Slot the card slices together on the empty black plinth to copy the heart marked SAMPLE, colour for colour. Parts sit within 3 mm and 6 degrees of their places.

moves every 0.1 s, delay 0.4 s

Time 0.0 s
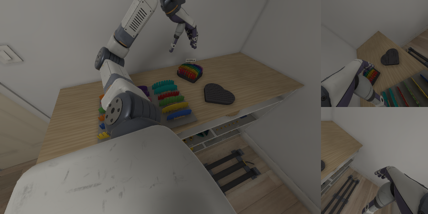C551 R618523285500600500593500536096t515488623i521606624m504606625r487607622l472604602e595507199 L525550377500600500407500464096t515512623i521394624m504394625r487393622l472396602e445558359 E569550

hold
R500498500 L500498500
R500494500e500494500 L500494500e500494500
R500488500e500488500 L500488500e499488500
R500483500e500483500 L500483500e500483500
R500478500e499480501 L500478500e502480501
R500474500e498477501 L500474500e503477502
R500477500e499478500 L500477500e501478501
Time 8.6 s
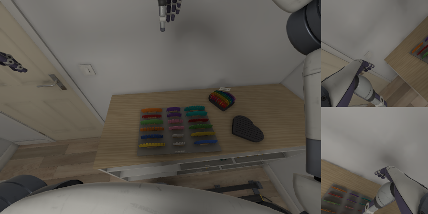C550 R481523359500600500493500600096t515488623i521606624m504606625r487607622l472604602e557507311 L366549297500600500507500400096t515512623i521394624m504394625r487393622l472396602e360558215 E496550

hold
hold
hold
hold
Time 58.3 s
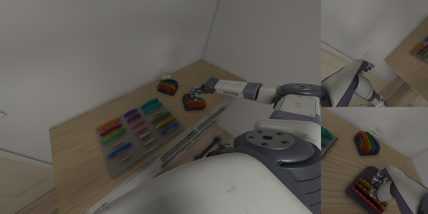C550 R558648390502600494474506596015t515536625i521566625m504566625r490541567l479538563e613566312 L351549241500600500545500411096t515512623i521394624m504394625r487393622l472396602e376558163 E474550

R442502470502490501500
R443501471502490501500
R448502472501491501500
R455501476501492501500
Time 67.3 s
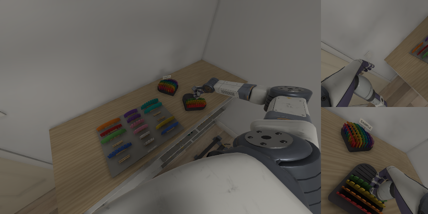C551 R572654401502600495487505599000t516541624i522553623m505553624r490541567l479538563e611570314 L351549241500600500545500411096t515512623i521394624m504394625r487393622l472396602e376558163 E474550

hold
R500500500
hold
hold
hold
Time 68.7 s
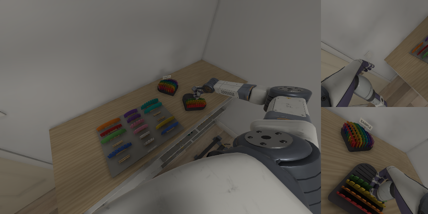C550 R572654401502600495487505599005t515536624i521556623m505556624r490541567l479538563e610570314 L351549241500600500545500411096t515512623i521394624m504394625r487393622l472396602e376558163 E474550

Rt499503501i501506501m500505501
hold
Rt501500500i500502501m500502501
Rt501499499
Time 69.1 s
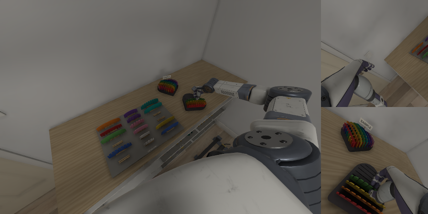C551 R572654401502600495487505599012t515534625i521562624m505561624r490541567l479538563e610570314 L351549241500600500545500411096t515512623i521394624m504394625r487393622l472396602e376558163 E474550

Rm499501500
R500499500
R500493500
R498486500
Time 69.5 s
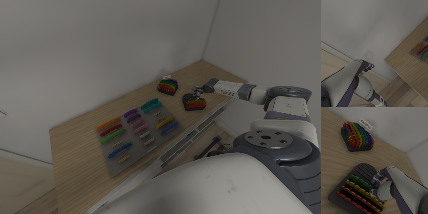C550 R572654401502600495487505599014t515537625i522567625m505565625r490541567l479538563e610570314 L351549241500600500545500411096t515512623i521394624m504394625r487393622l472396602e376558163 E474550

R486483499500497500500
R470485497500495500500
R452492496501493501500
R441498495501491501500
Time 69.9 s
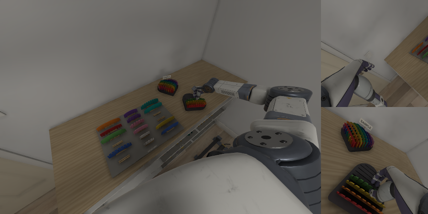C551 R571651401502600495487505599015t515536624i522567625m504566625r490541567l479538563e611569313 L351549241500600500545500411096t515512623i521394624m504394625r487393622l472396602e376558163 E474550

R436502494500490501500
R436503495501491500500
R435502494501491500500e472516518
R436501494501491501500e469514519
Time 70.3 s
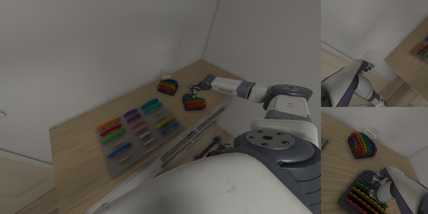C550 R556647400501600496478504598015t515536624i522567625m504566625r490541567l479538563e607572317 L351549241500600500545500411096t515512623i521394624m504394625r487393622l472396602e376558163 E474550

R436502495501491501500e467515517
R435503494501490501500e463516517
R436502494501490500500e461513516
R437502494501491501500
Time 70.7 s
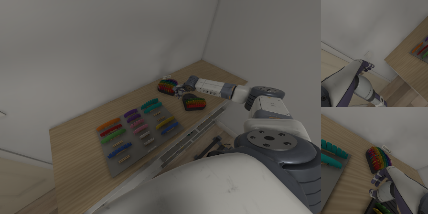C551 R528648397501600497465503594015t515536624i522567625m504566625r490541567l479538563e595579324 L351549241500600500545500411096t515512623i521394624m504394625r487393622l472396602e376558163 E474550

R441501495501492501500
R449501495501493500500
R461501496501495500500
R474501497500496501500
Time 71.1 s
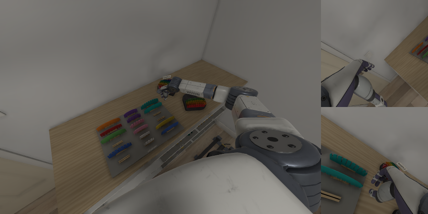C551 R500649395501600499451501587015t515536624i522567625m504566625r490541567l479538563e578585331 L351549241500600500545500411096t515512623i521394624m504394625r487393622l472396602e376558163 E474550

R487500499
hold
hold
hold
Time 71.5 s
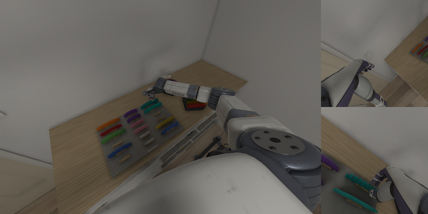C550 R480650393501600500444501583015t515536624i522567625m504566625r490541567l479538563e565588334 L351549241500600500545500411096t515512623i521394624m504394625r487393622l472396602e376558163 E474550

R500505501501500500500
R500511502
R500512501
R500510501
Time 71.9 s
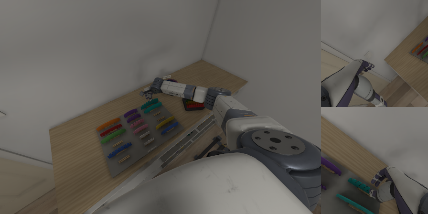C550 R477650393500600499442500582015t515536624i522567625m504566625r490541567l479538563e564588334 L351549241500600500545500411096t515512623i521394624m504394625r487393622l472396602e376558163 E474550

hold
R500502500
hold
hold
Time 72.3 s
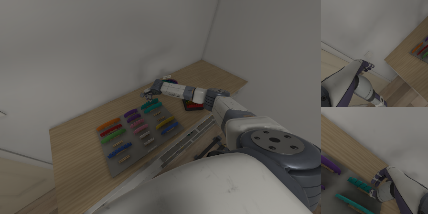C551 R477654393500600500442500582015t515536624i522567625m504566625r490541567l479538563e563590333 L351549241500600500545500411096t515512623i521394624m504394625r487393622l472396602e376558163 E474550

Rt501508499i500496501m500496501
Ri500494499
Ri500493499m500496501
Ri500492497m500495499
Rt499502499i500493498m500494499
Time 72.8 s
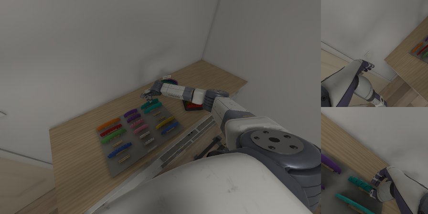C550 R477655393500600500442500582014t515537624i522566625m504565625r490541567l479538563e563590333 L351549241500600500545500411096t515512623i521394624m504394625r487393622l472396602e376558163 E474550

Rt499503498i500494498m500494498
Rt499502499i499495499m500494499
Rt499504498i499495499m500494498
Rt499505498i499495499m501494498
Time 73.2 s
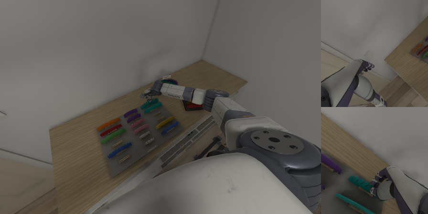C550 R477655393500600500442500582001t516542624i522557623m504559625r490541567l479538563e563590333 L351549241500600500545500411096t515512623i521394624m504394625r487393622l472396602e376558163 E474550

Rt500507497i499494498m501493497
Rt501510497i499493497m501493496
Rt501512497i500492497m501492496
R500499500
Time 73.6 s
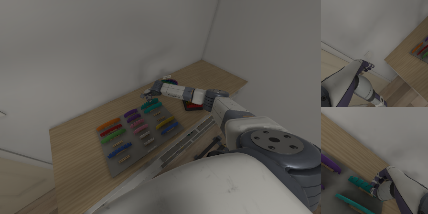C550 R477655393500600500442500582000t515541623i521554623m504554625r490541567l479538563e563590333 L351549241500600500545500411096t515512623i521394624m504394625r487393622l472396602e376558163 E474550

R500493500
R500484500
R502472501500501500500e506486506
R507465501500503499500
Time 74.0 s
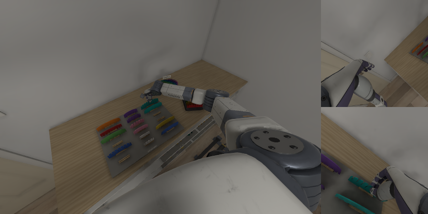C550 R477654393500600500442500582000t515541624i521553623m505553624r490541567l479538563e563590333 L351549241500600500545500411096t515512623i521394624m504394625r487393622l472396602e376558163 E474550

R525467503500505499500
R545476506499508498500
R557488508498509498500
R562496509498509498500
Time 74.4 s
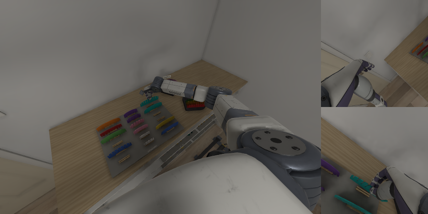C551 R479644394500600500444500583000t516541624i522553623m505553624r490541567l479538563e566585335 L351549241500600500545500411096t515512623i521394624m504394625r487393622l472396602e376558163 E474550

R563501508498510498500e538487487
R561501508499510498500e536486486
R560500508499509498500e532488485
R562500508498509498500e530487484
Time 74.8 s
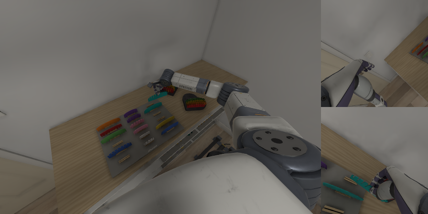C550 R501637397503600499455502589000t516541624i522553623m505553624r490541567l479538563e581580332 L351549241500600500545500411096t515512623i521394624m504394625r487393622l472396602e376558163 E474550

R562500509498510498500e527486485
R562501509498510498500
R561500509499509498500
R560500509499509498500
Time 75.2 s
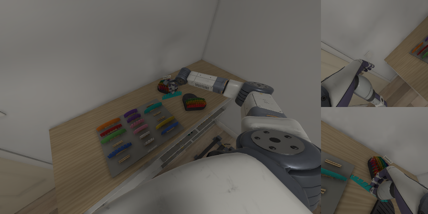C550 R528637400505600496468505595000t516541624i522553623m505553624r490541567l479538563e596575325 L351550241500600500545500411096t515512623i521394624m504394625r487393622l472396602e376558163 E474550

R556501507499509498500
R548500506499508499500
R536499505500506499500
R525500504500503499500
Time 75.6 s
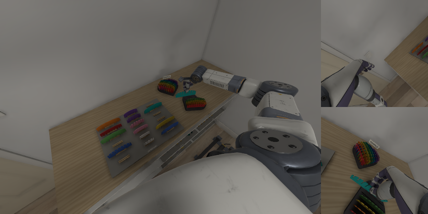C551 R555637404507600493483508598000t516541624i522553623m505553624r490541567l479538563e606569319 L351549241500600500545500411096t515512623i521394624m504394625r487393622l472396602e376558163 E474550

R512500502500501499500
R504500501
hold
hold
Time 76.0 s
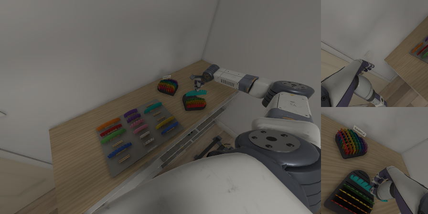C550 R572637406507599492491509599000t516541624i522553623m505553624r490541567l479538563e610567315 L351549241500600500545500411096t515512623i521394624m504394625r487393622l472396602e376558163 E474550

R500512500496497499500
R500524500492495499500
R500528500494496498500
R501523501498499497500
R501513500
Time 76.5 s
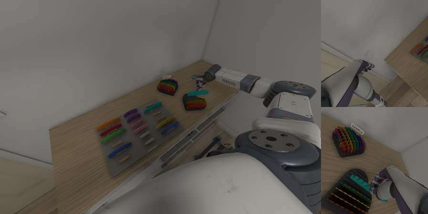C550 R573638406508599491491509599000t516541624i522553623m505553624r490541567l479538563e609567316 L351549241500600500545500411096t515512623i521394624m504394625r487393622l472396602e376558163 E474550

R500504499
hold
hold
R500501501
